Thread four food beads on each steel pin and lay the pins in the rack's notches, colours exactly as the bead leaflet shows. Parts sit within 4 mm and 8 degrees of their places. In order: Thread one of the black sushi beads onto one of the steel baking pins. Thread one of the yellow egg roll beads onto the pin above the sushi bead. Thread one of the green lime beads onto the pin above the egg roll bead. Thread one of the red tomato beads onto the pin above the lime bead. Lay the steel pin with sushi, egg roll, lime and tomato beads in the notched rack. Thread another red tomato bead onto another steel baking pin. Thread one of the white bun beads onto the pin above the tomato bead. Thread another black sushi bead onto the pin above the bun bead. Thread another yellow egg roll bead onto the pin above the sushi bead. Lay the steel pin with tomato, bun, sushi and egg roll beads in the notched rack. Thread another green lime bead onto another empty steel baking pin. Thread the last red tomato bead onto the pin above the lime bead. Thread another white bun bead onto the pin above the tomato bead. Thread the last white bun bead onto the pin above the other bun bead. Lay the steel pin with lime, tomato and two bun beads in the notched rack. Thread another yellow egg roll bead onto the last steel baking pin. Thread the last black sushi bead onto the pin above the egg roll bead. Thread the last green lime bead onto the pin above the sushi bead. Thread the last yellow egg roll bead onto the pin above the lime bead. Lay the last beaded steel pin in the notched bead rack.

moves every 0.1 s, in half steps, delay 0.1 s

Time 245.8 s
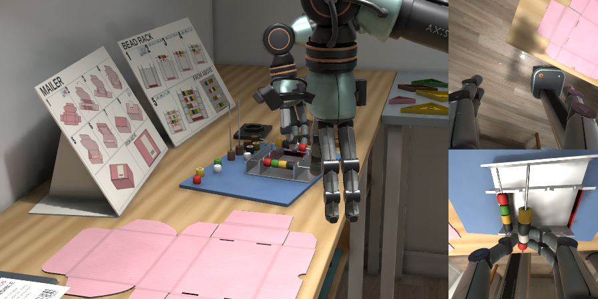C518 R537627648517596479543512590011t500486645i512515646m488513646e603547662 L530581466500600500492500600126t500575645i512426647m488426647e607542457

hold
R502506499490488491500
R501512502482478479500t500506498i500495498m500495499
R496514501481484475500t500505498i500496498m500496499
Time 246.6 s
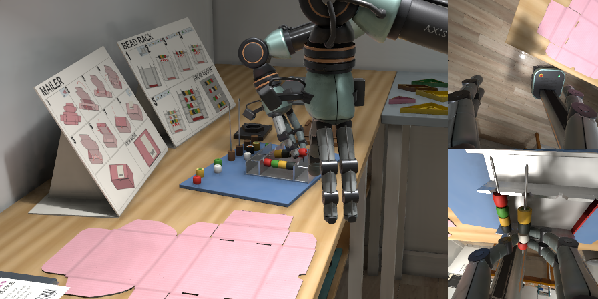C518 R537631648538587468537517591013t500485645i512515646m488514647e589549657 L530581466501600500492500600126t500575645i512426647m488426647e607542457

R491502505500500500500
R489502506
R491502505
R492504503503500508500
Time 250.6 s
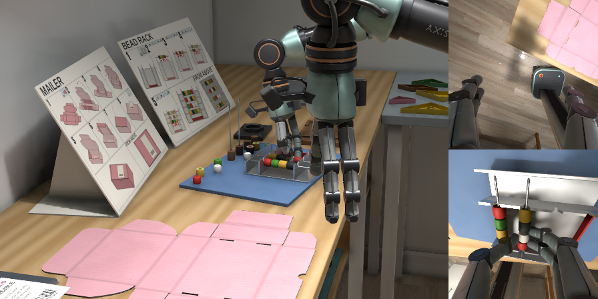C518 R535635649519596477532516593012t500485646i512516647m488514647e597549657 L530581466500600500492500600126t500575645i512426647m488426647e607542457

Rt500498500i500502500m500502500
Rt500497500i500503500m500503500
Rt500496500i500504500m500504500
Ri500501500m500504500
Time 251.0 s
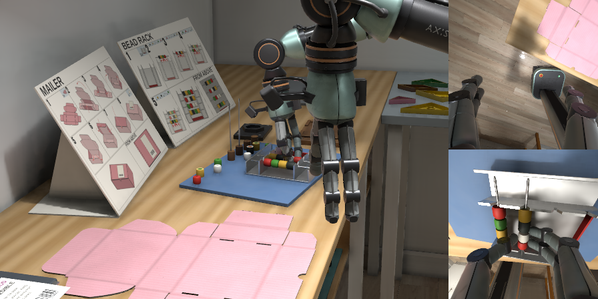C518 R535635649519596477532516593016t500483646i512518647m488515647e597549658 L530581466500600500492500600126t500575645i512426647m488426647e607542457

Ri500499500
Rt500500499
Rt500501500i500499500
Rm500500499
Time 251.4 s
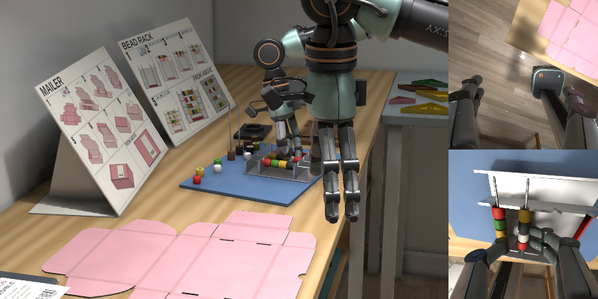C518 R535635649519596477532516593021t500480646i512518647m488519647e597549658 L530581466500600500492500600126t500575645i512426647m488426647e607542457

hold
hold
hold
Rt500504500i500496500m500497500
Rt500506500i500495500m500496500
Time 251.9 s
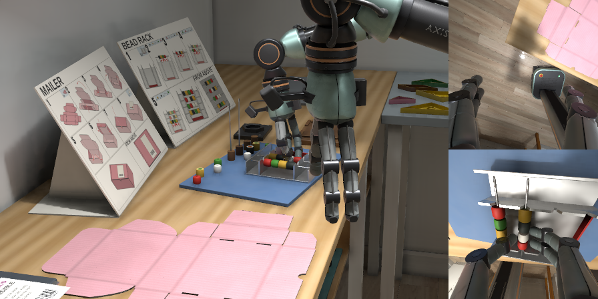C518 R535635649519596477532516593020t500481646i512518647m488518646e597549658 L530581466500600500492500600126t500575645i512426647m488426647e607542457

Rt500506500i500495500m500496500
Rt500501499i500499499m500495500
Ri500500499m500495500
Rt500500499m500495500
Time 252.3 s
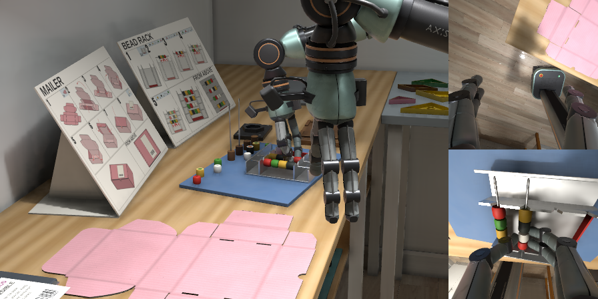C518 R534635649519596477532516593013t500485646i512516647m488515646e597549658 L530581466500600500492500600126t500575645i512426647m488426647e607542457

Rt500505499i500497500m500500499
Rt500508498i500495499m500499499
Rt500506498i500497499m500500499
R500500500i500497499m500498499
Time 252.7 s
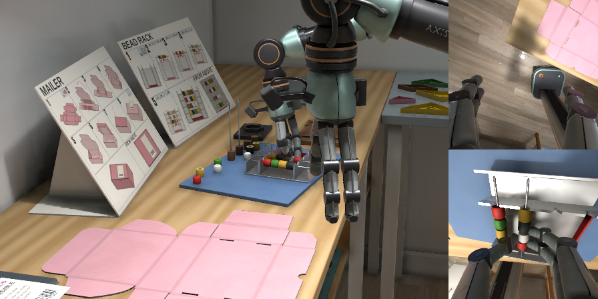C518 R535635649519596477532516593012t500485646i512515647m488513646e597549658 L530581466500600500492500600126t500575645i512426647m488426647e607542457

Rt500503499
Rt500501500i500499500m500499500
R501498502t500499500i500501500m500501500
Rt500498500i500502500m500502500
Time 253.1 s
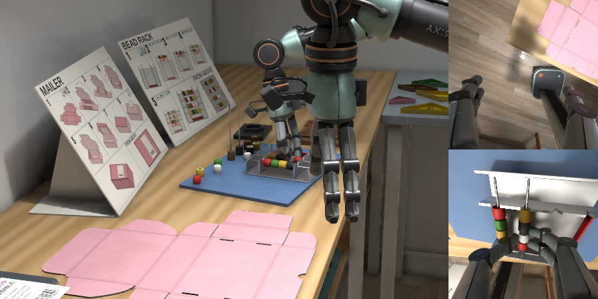C518 R534636649519596477532516593012t500485646i512516647m488514646e596549657 L530581466500600500492500600126t500575645i512426647m488426647e607542457

Rt500497500i500503500m500504500
Rt500497500i500503500
Ri500501500
hold
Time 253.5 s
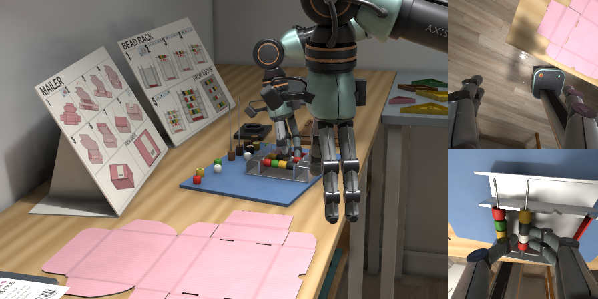C518 R534635649519596477532516593017t500482646i512518647m488516646e596549658 L530581466500600500492500600126t500575645i512426647m488426647e607542457

hold
hold
hold
hold
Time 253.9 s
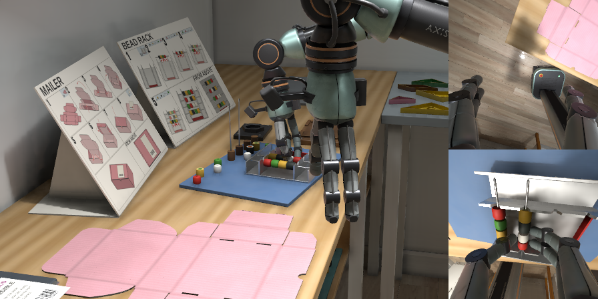C518 R534635649519596477532516593020t500481646i512518647m488518647e596549658 L530581466500600500492500600126t500575645i512426647m488426647e607542457

hold
hold
hold
hold
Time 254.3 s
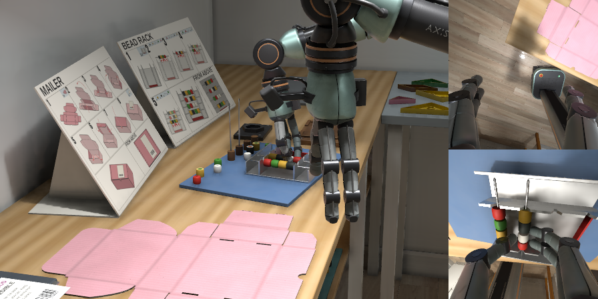C518 R534635649519596477532516593020t500481646i512518647m488518647e596549658 L530581466500600500492500600126t500575645i512426647m488426647e607542457

hold
hold
hold
hold
R501472508t500498500i500501500m500502500
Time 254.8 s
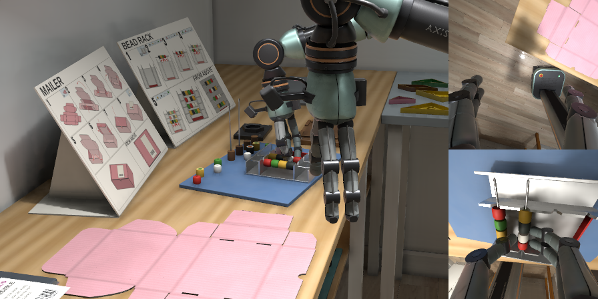C518 R534635649519596477532516593020t500481646i512518647m488518647e596549658 L530581466500600500492500600126t500575645i512426647m488426647e607542457

R496448520503502501500
R488454553508506506500
R480470583515510512500
R474482596517512513500
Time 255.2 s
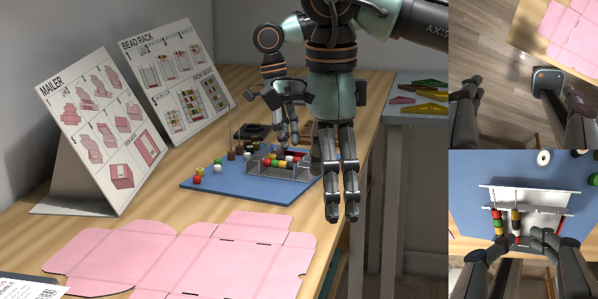C518 R532627657516597481535512593023t500479646i512519647m488520647e598545664 L530581466500600500492500600126t500575645i512426647m488426647e607542457

R473490600518514515500
R474500598518514515500
R477510593519514513500
R483520561516512509500
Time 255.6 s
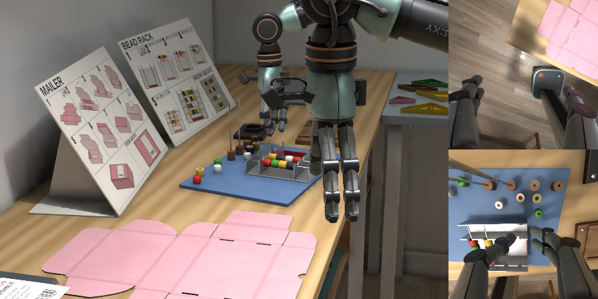C518 R526627679504600493543504590024t500479646i512519647m488520647e597539673 L530581466500600500492500600126t500575645i512426647m488426647e607542457

R490528533511508507500
R498520513506504504500
hold
hold
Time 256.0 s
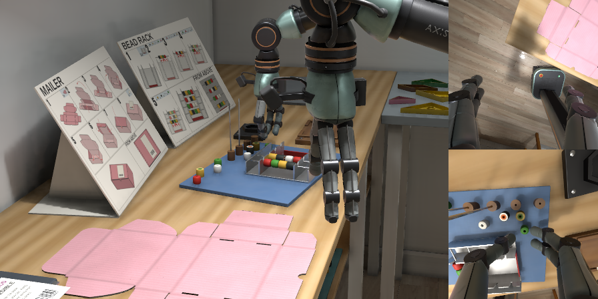C518 R524631686500600500548500588024t500479646i512519647m488520647e595539672 L530581466500600500492500600126t500575645i512426647m488426647e607542457

hold
R501524497502496499500
R501546497502494499500t500505500i500495500m500496500
R501544496t500506500i500494500m500495500
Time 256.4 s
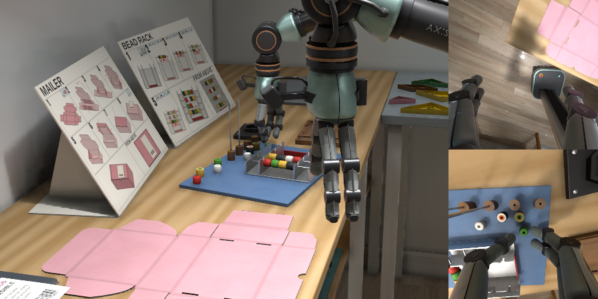C518 R524633686500600500547500588024t500479646i512519647m488520647e594540671 L530581466500600500492500600126t500575645i512426647m488426647e607542457

R501524497501498502500t500506500m500495500
R502510499t500506500i500494500m500495500
Rt500506500i500494500m500495500
Rt500506500i500494500m500495500
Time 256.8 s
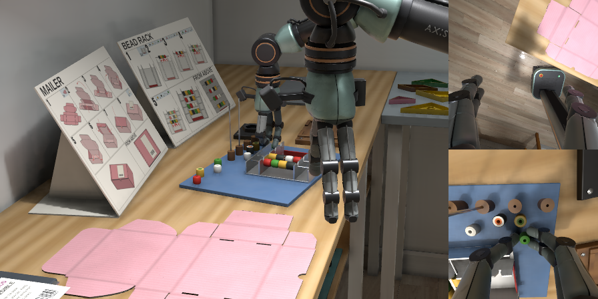C518 R524640686500600501545500589011t500486646i512513647m488514647e591543667 L530581466500600500492500600126t500575645i512426647m488426647e607542457

R502500499t500503499i500498499m500499500
Rt500506497i500496497m500497498
R502496499t500509495i500493496m500495497
R500470500500496500500t500510495i500492497m500493497
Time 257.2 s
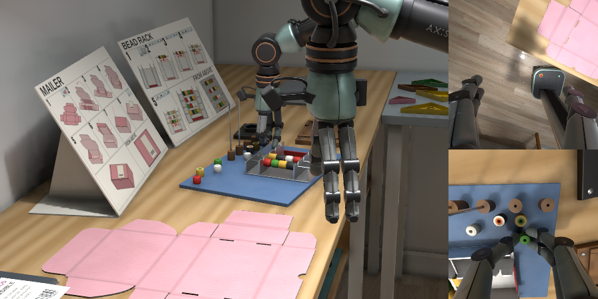C518 R524640686500600501545500589008t500487646i512512647m488513647e591543667 L530581466500600500492500600126t500575645i512426647m488426647e607542457

R498438501500488500500
R493416498500472500500i500492497
R487404494500456500500t500508497i500491497
R476402491499448498500
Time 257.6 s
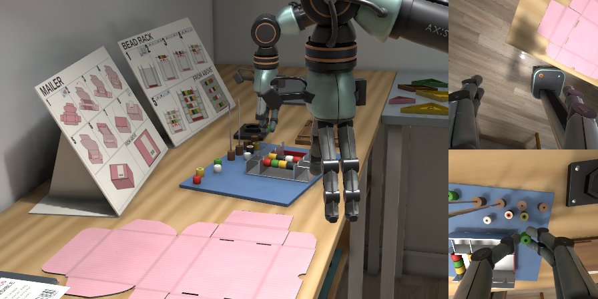C518 R523629685499600501535499594006t500489645i512512647m488512646e595539673 L530581466500600500492500600126t500575645i512426647m488426647e607542457

R464402487499446498500
R457410485499448498500
R452416485500450500500
R459434486500460500500
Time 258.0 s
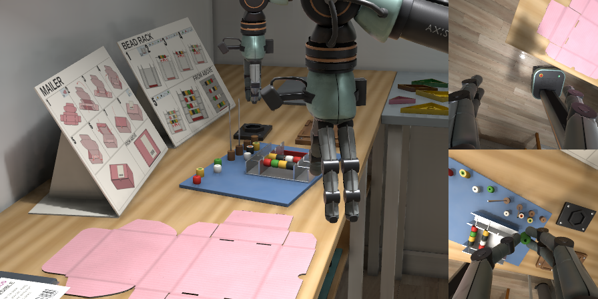C518 R515608683500600501496499600006t500488645i512512647m488512646e593532680 L530581466500600500492500600126t500575645i512426647m488426647e607542457

R471458489500474500500
R485480493500486500500
R497492497
hold
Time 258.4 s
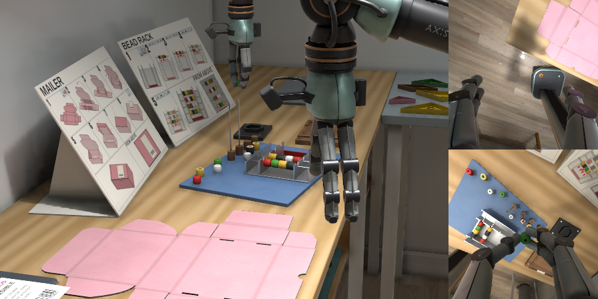C518 R508598681500600501474499597006t500488645i512512647m488511646e588532680 L530581466500600500492500600126t500575645i512426647m488426647e607542457

R503498501
R501502502
R496520499497502499500
R490536497
R494532496
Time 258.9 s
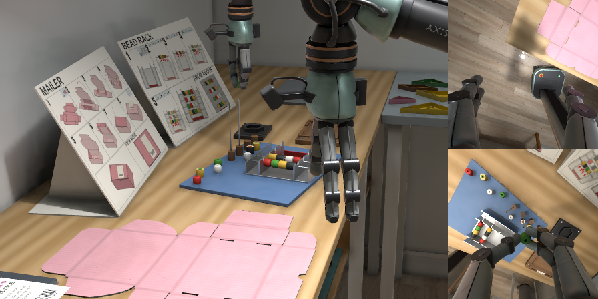C518 R508600681500600500475500597006t500488645i512512647m488511646e587533678 L530581466500600500492500600126t500575645i512426647m488426647e607542457

R499518498i500491496m500497499
R504514501
R504520501
R502540499
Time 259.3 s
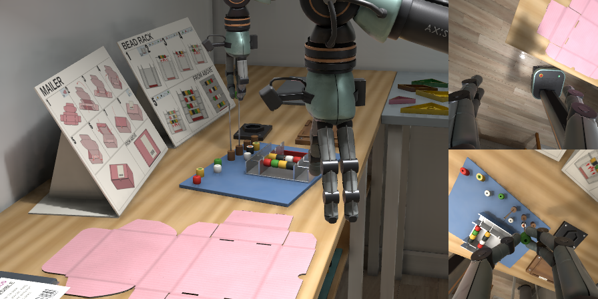C518 R506606680500600500475500597006t500488645i512512647m488511646e585536675 L530581466500600500492500600126t500575645i512426647m488426647e607542457

R499558498
R499568498t500505498i500493497m500499500
R501570497i500494498
R502560499t500501499i500498499
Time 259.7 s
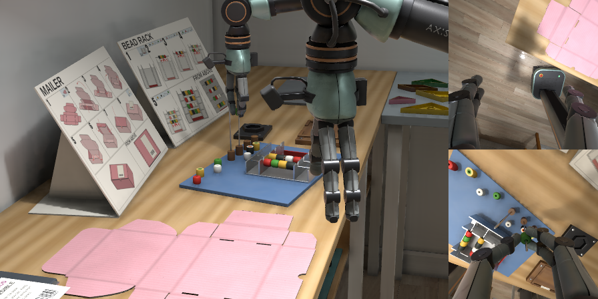C518 R506618680501600500475501597005t500489645i512512647m488510646e582540669 L530581466500600500492500600126t500575645i512426647m488426647e607542457

R502546499t500499500i500501500m500501500
R502524499t500498500i500502500m500502500
Rt500497500i500503500m500504500
Rt500496500i500504500m500504500
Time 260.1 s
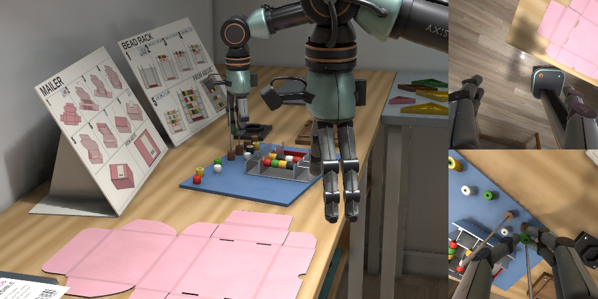C518 R506628680501600500475501597008t500487645i512513647m488511646e579543664 L530581466500600500492500600126t500575645i512426647m488426647e607542457

Rt500494500i500505500m500506500
Rt500496500i500503500m500504500
hold
R502480499
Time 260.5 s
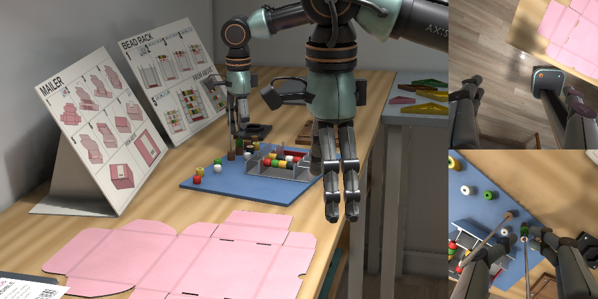C518 R506628680500600500475500597019t500481646i512518647m488517646e579543664 L530581466500600500492500600126t500575645i512426647m488426647e607542457

R502450499
R503420501
R503402501
R501394497498498501500
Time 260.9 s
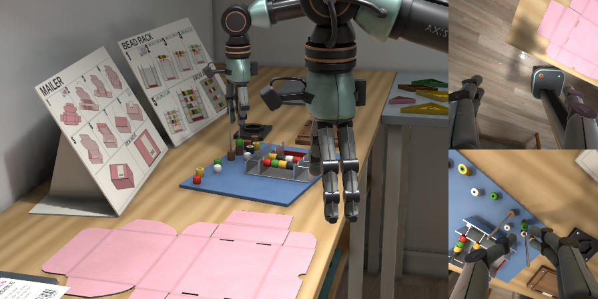C518 R506618680500600500475500597020t500481646i512518647m488518646e583541668 L530581466500600500492500600126t500575645i512426647m488426647e607542457

R499392492498494501500
R488424470499488498500
R472478438499480498500
R460520414500474500500
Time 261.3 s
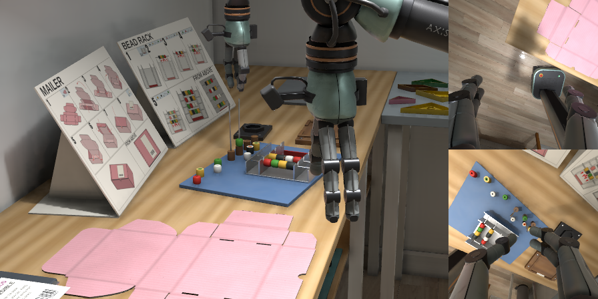C518 R506599679500600500472500596020t500481646i512518647m488518646e585535676 L530581466500600500492500600126t500575645i512426647m488426647e607542457

R456542409500472500500
R458552413500470500500
R461556418500470500500
R461558418501472502500
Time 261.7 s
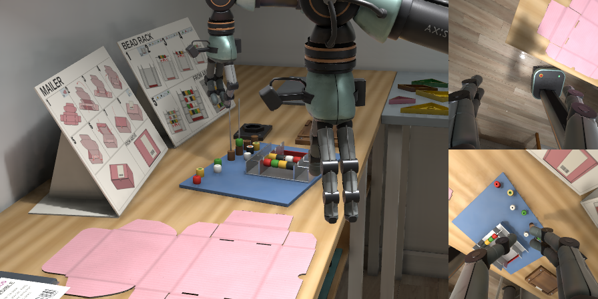C518 R496606659500600500452500588020t500481646i512518647m488518646e576545657 L530581466501600500492500600126t500575645i512426647m488426647e607542457

R462560420501472502500
R464562426501478502500
R465566428501486502500
R472560442
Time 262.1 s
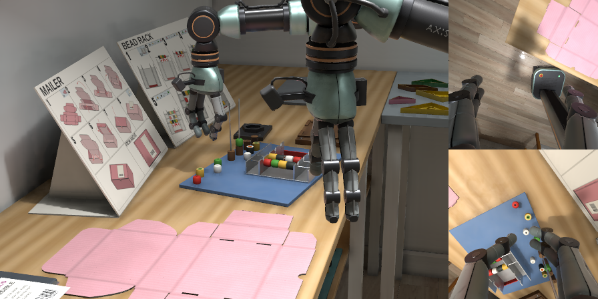C518 R487620642500600500435500576020t500481646i512518647m488518646e566548639 L530581466500600500492500600126t500575645i512426647m488426647e607542457

R483550462
R491532480
R498512494
R503500501
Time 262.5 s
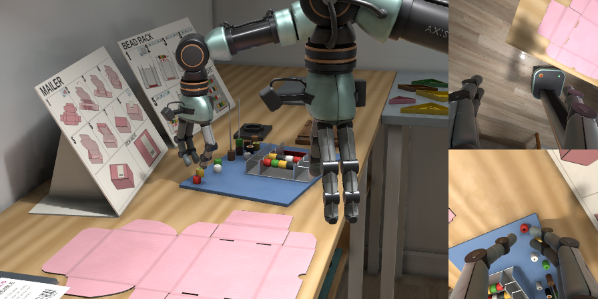C518 R482631632500600500433500575020t500481646i512518647m488518646e557545630 L530581465500600500492500600126t500575645i512426647m488426647e607542457

hold
hold
hold
R503526501500492500500
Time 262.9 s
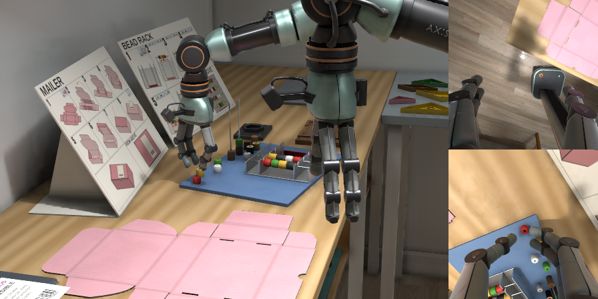C518 R482631632500600500434500575020t500481646i512518647m488518646e558545630 L530581466500600500492500600126t500575645i512426647m488426647e607542457

R503550501499484498500t500504500i500495500m500497501
R502542499t500505500i500494500m500496501
R502524499t500505500i500494499m500495500
R503510501t500505500i500494500m500494500
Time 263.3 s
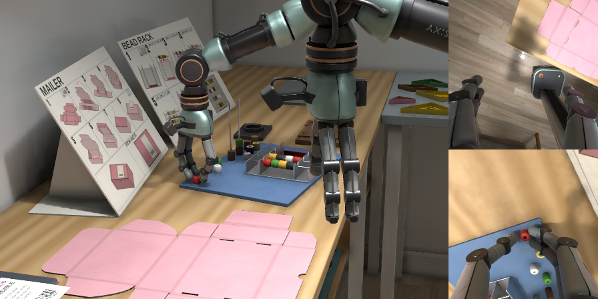C518 R483638632501600500429501570017t500482646i512517647m488517647e552541629 L530581466500600500492500600126t500575645i512426647m488426647e607542457

Rt500505500i500494500m500494500
Rt500501500i500498500m500499500
R504496501t500504498i500497498m500497498
R505482502t500507497i500495497m500495497
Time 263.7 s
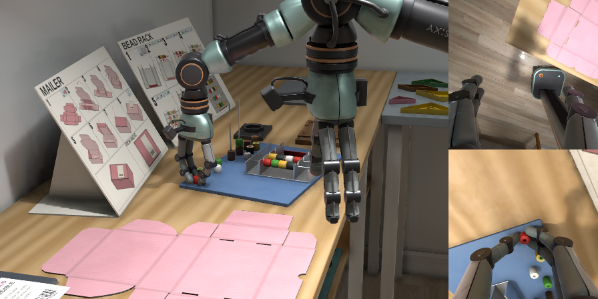C518 R482640633500600500428500570009t500486646i512512648m488513648e550540629 L530581466500600500492500600126t500575645i512426647m488426647e607542457

R505462509t500510496i500494497m500493497
R513446521500502500500t500509496
R519438531500506500500i500494497m500493497
R526432544498510501500i500494498
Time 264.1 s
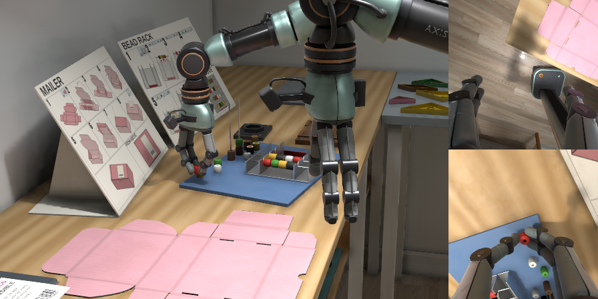C518 R483633635500600500429500570007t500487645i512511646m488513647e558545632 L530581466501600500492500600126t500575645i512426647m488426647e607542457

R530428557500512500500
R533428567500512500500
R535430571499512498500
R537434572499512498500
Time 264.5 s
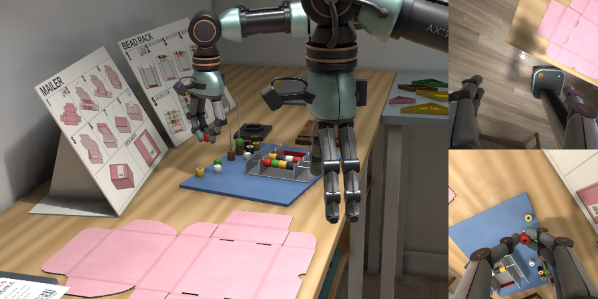C518 R489618646499600500435500576007t500488645i512511646m488512646e569548643 L530581466500600500492500600126t500575645i512426647m488426647e607542457

R539436578500512500500
R541444577500512500500
R542450581499514498500
R544462584497512499500
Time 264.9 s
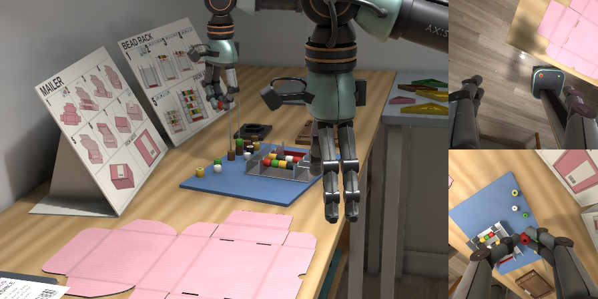C518 R496606660499600500441500581007t500488645i512511647m488512646e578544660 L530581466500600500492500600126t500575645i512426647m488426647e607542457

R543472583498510501500
R535488564500510500500
R526498546
R514502523
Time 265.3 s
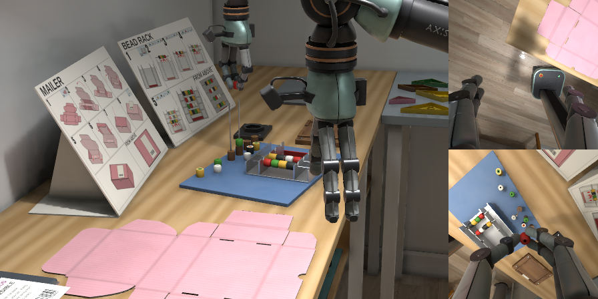C518 R506599679500600500449500586007t500488645i512511647m488512646e586534677 L530581466500600500492500600126t500575645i512426647m488426647e607542457

R504498507500502500500
hold
hold
R500516494
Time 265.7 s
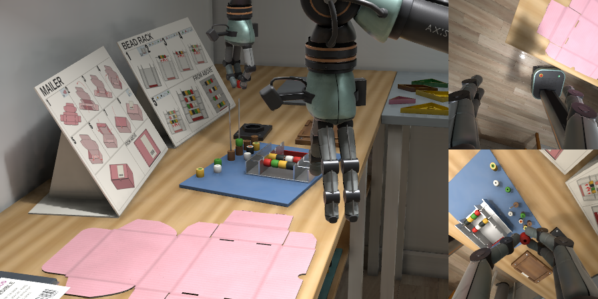C518 R507599682500600499450501587007t500488645i512511647m488512646e587532679 L530581466500600500492500600126t500575645i512426647m488426647e607542457

R497530491
R497528492502500499500
R499518496
R502516499
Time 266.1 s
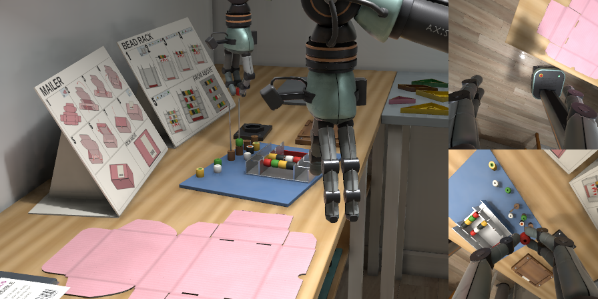C518 R507604681501600500450500587007t500488645i512511647m488512646e585535676 L530581466500600500492500600126t500575645i512426647m488426647e607542457

R503520501501500502500
R502538499
R501558497
R501570497t500508497i500493497m500493498
